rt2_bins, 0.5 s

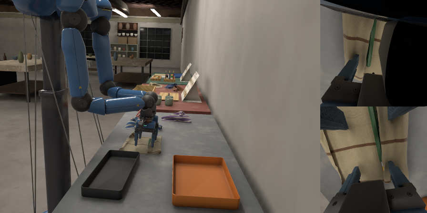R 385 -83 829, -5 0 -100, 100 0 -5, 76. L 392 30 829, -5 0 -100, -100 0 5, 76. Base. Camera 523 -1439 1342, -4 97 -22, 100 5 4

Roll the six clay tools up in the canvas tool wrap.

0 117 128 128 128 128 128 50 113 128 127 128 128 128 49 128 128 128
